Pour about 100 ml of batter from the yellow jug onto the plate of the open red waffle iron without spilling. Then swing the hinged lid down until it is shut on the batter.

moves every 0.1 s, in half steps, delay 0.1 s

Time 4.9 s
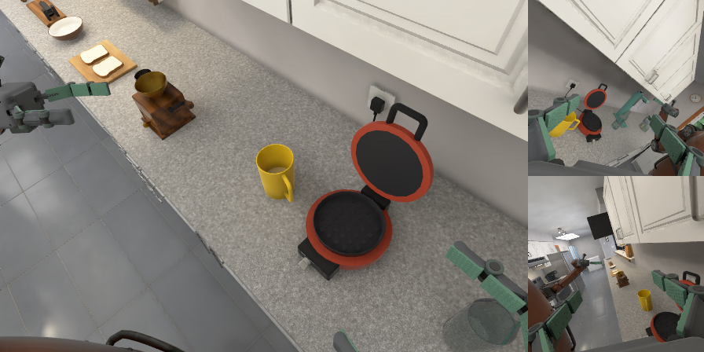C555 R518588274446507584584503554138e535665193 L406599367600507500503459409138e311634295

hold
L506504498499500503500
L516512496495500504500
L536526493489500511500
L558544489484500518500
L583560485477500527500
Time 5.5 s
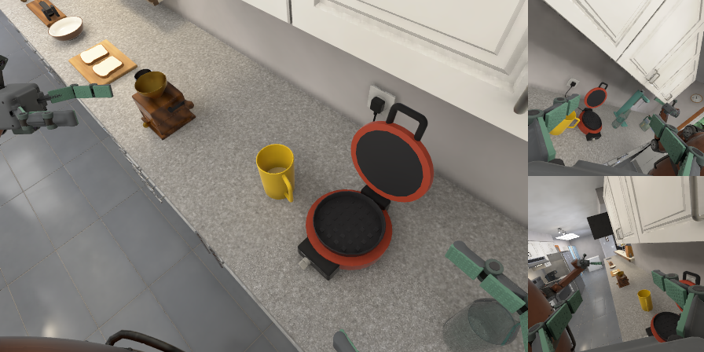C555 R518588274446507584584503554138e535665193 L409601366599510499504456410138e312634296

L602576479472500531500
L614582478467500536500
L618588476466500538500
L618590476467500540500
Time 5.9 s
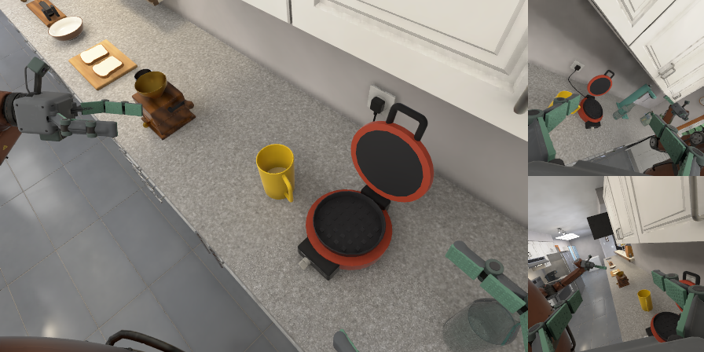C555 R518588274446507584584503553138e535665193 L425613363596526496512444418138e316629302

L616592477467498540500
L611592475471496540500
L604592474474492541500
L594596471481488543500
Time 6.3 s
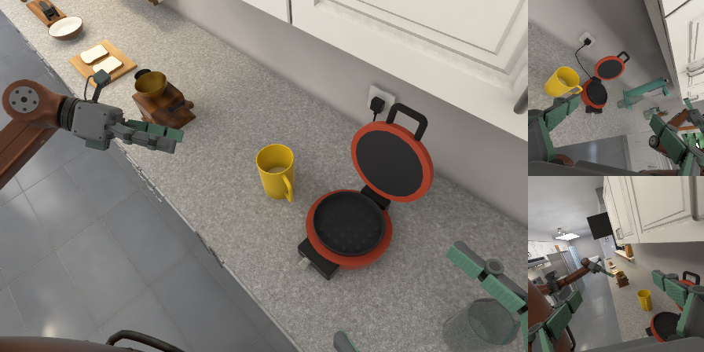C555 R518588274446507584584503553138e535665193 L444628359588546490526434429138e326623311

L585598471485484546500
L579600471490480548500
L574600471492480547500
L571600472493478546500
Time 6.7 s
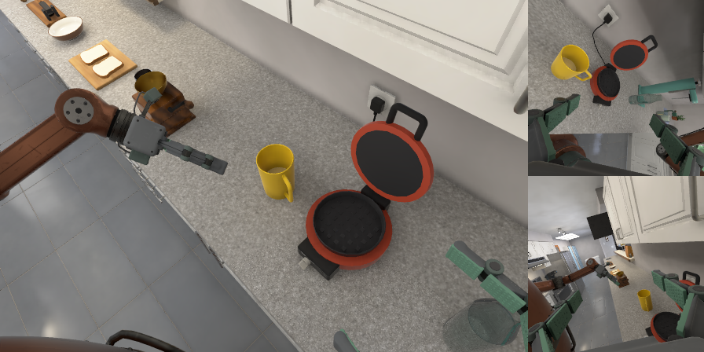C555 R518588274446507584584503553138e535665193 L458643355575565492548437438138e336616318

L566598476495478545500
L557592485501474543500e591464531
L547586493508472540500
L536580502516470537500
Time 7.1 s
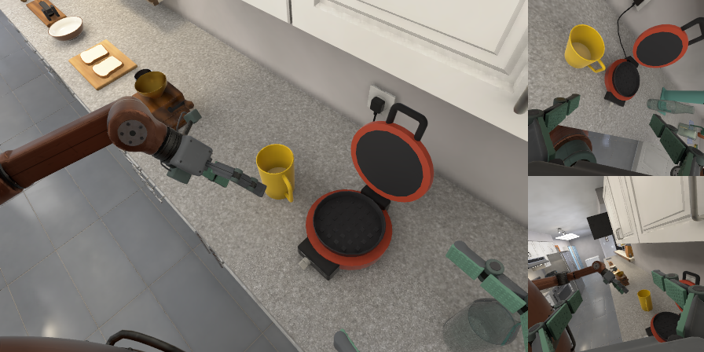C555 R518588274446507584584503553138e535665193 L468659351558582499569450447138e350611323

L527574508521470535500
L520570516525468533500
L519566518528468531500
L515558526531468526500
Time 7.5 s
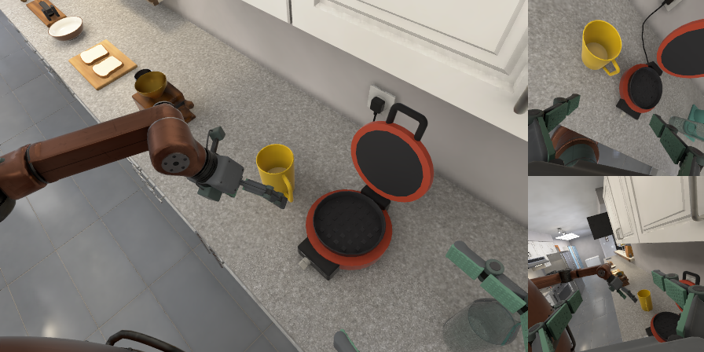C555 R518588274446507584584503553138e535665193 L473672353540590516585471456138e363605326

L516546532535470522500
L512530543539474514500
L509514553542476508500
L506504560547478504500
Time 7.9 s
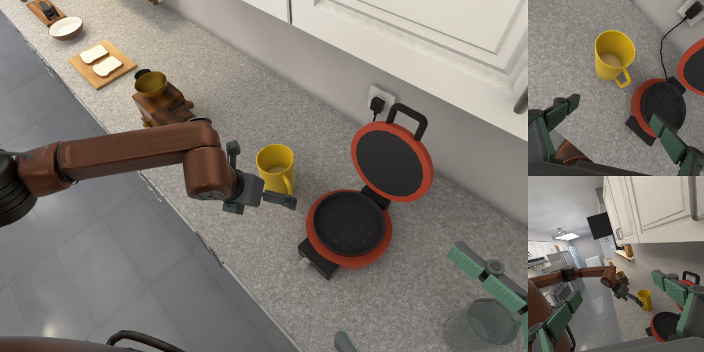C555 R518588274446507584584503553138e535665193 L476679358525589539594489467138e375602326

L507498562548480501500
L506494560546482500500
L506492556543484499500
L503494544535486500500
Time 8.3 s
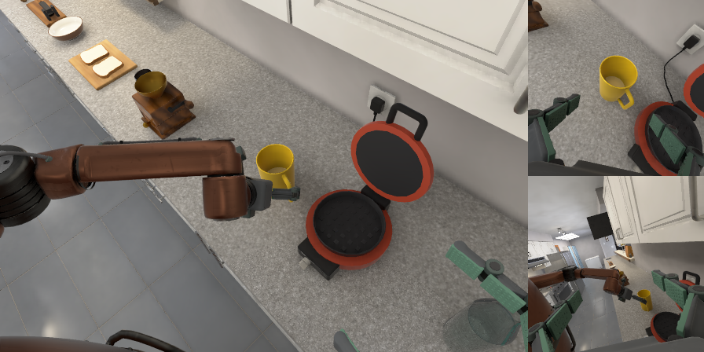C555 R518588274446507584584503553138e535665193 L477679368518576562597497476138e382602325

L502496532526490500500
L501496517517494499500
L501498508
hold
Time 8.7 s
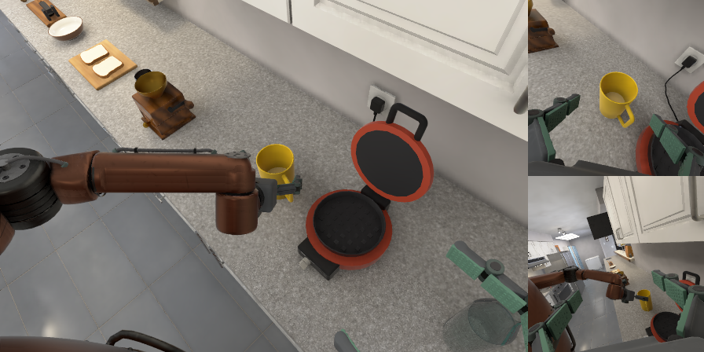C555 R518588274446507584584503554138e535665193 L477678373515566574598500481138e386603324

L500500500
hold
hold
L500506506
L502512514
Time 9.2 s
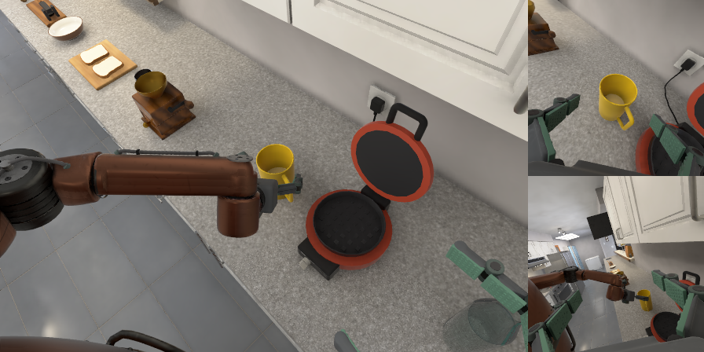C555 R518588274446507584584503554138e535665193 L477678373515565574598500481138e386603324

L504526529
L506536541498500501492
L510548554
L513554562500500500481
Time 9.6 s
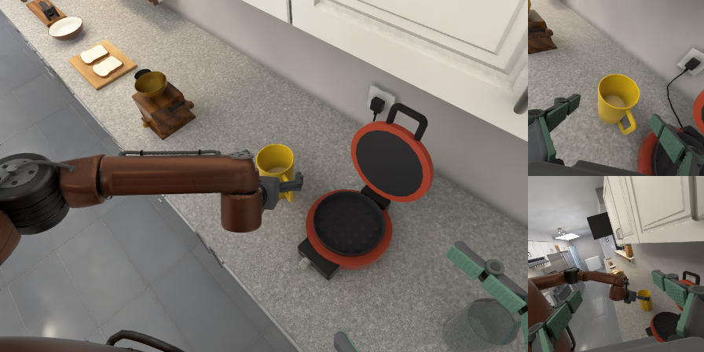C555 R518588274446507584584503554138e535665193 L478684379514566574598500481131e389606322

L513556562
L511552558e542522480
L510542550e542508482
L508532540e539502486
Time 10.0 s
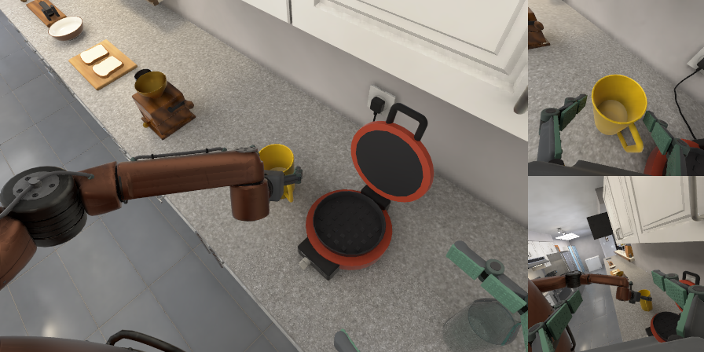C555 R518588274446507584584503553138e535665193 L481692389514566574598500482118e395610319

L505522528
L501514519500500500472
L502508510
hold
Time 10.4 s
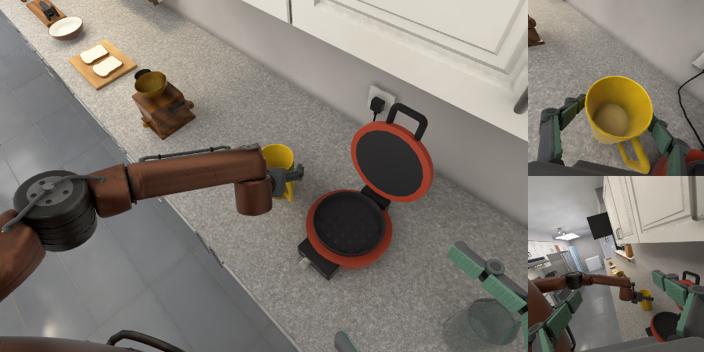C555 R518588274446507584584503554138e535665193 L481696393514566574598500482113e399611317

L499502503
hold
hold
hold
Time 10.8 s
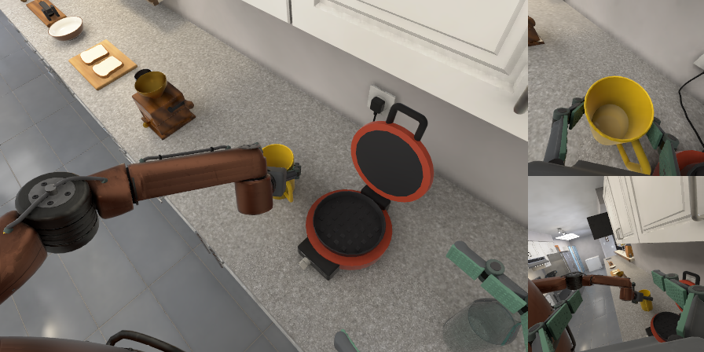C555 R518588274446507584584503554138e535665193 L481696393514566574598500482100e400611317

hold
L500492500
L500482500
L500460500
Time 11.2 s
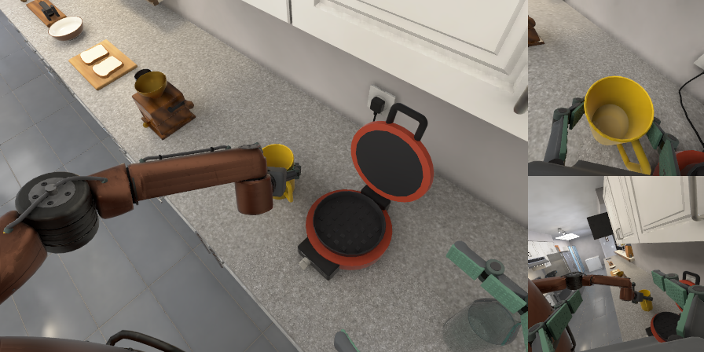C555 R518588274446507584584503554138e535665193 L481695393514566574598500481100e399611317

L498438501
L499414498
L502396495
L509384490500502500500
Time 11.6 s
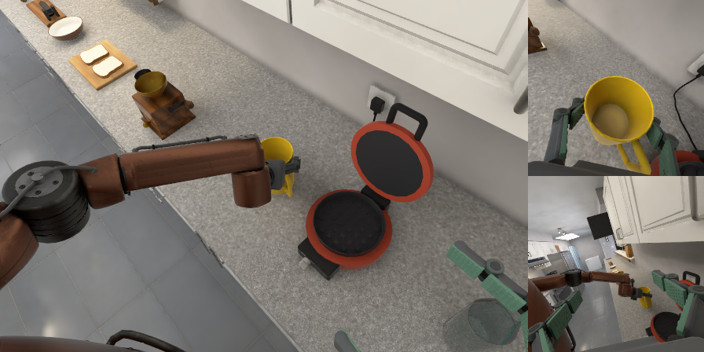C555 R518588274446507584584503554138e535665193 L481684393514566574598500481100e396604320

L517382480499504498500
L530392463499508498500
L544406449497512497500
L561428429496516495500
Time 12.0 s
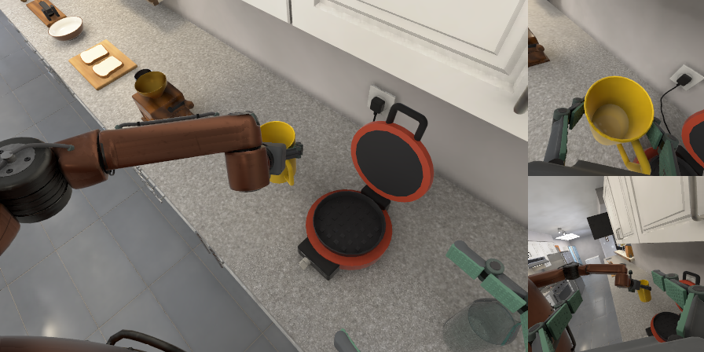C555 R518588274446507584584503554138e535665193 L485667388517566573598499478100e393594323

L573444417495518493500
L584460401494522492500
L590466395494522492500
L593474391492524492500
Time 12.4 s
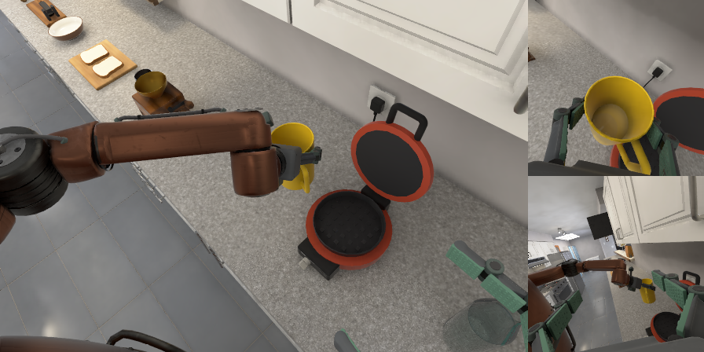C555 R518588274446507584584503554138e535665193 L498659374527568568594495467100e396590323

L595482391492524492500
L593492391492524492500
L593504391492524492500
L591514392494524492500e553514476
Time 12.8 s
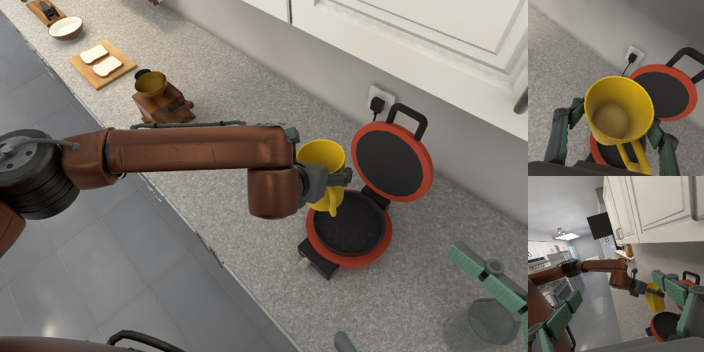C555 R518588274446507584584503554138e535665193 L513657357538569561589490456100e403591320

L591526392492524492500
L589536393494524492500
L588542395492524492500
L587544398492522492500
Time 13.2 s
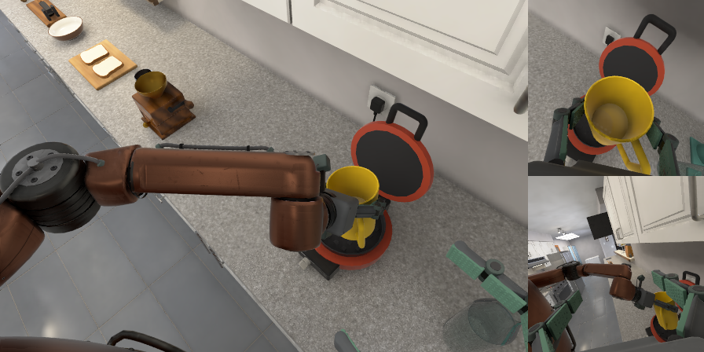C555 R518588274446507584584503553138e536665193 L528663340549569553582485445100e412595315

L581544403492522490500
L570538418489520489500
L553534436484518487500
L535526464478514483500
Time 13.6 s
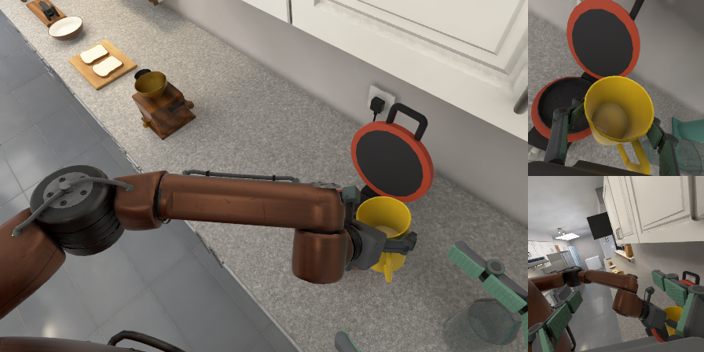C555 R518588274446507584584503553138e536665193 L540670326558569543575477437100e418602309

L514520487472510479500
L497514512467506477500
L481510532462504477500
L474508541461502475500
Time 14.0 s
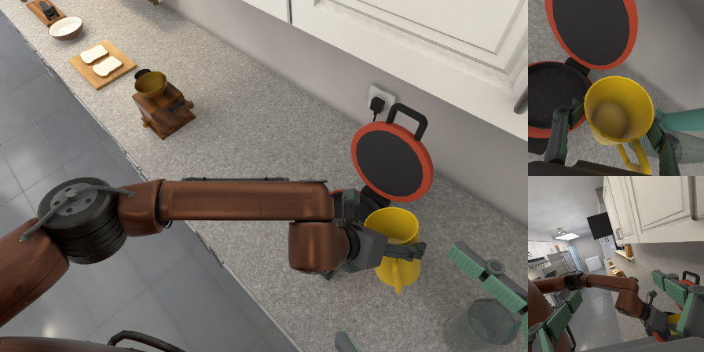C555 R518588274446507584584503554138e536665193 L542673325567569529568459439100e412609311

L471508545461500475500
L472510542461498475500
L475514539461498475500
L480516535464498476500
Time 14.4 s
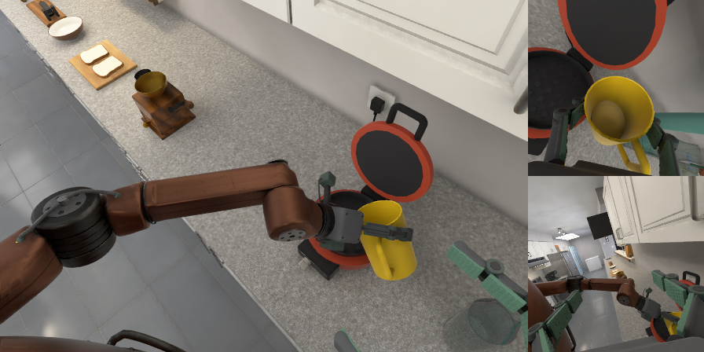C555 R518588274446507584584503554138e536665193 L538675332576564514561438451100e402620313

L484516529469498478500
L486514523475500482500
L488512518479500485500
L490508513485500489500
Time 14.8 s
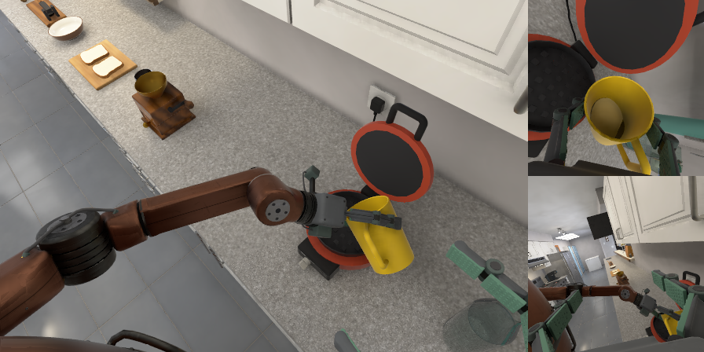C555 R518588274446507584584503554138e536665193 L536678336582557504554425462100e398631309

L492506508490498491500
L495502504494498496500
hold
hold
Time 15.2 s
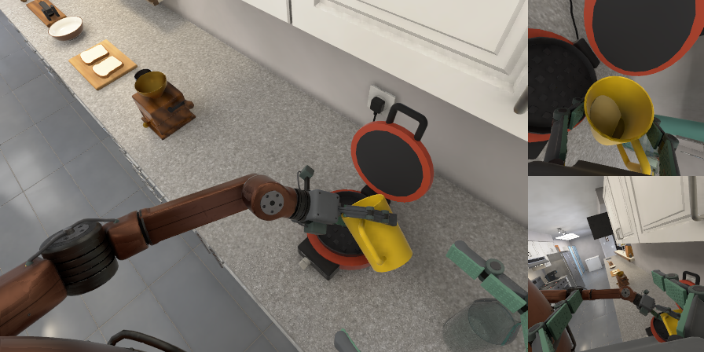C555 R518588274446507584584503554138e536665193 L535679338584555502552422466100e398634307

hold
hold
hold
hold
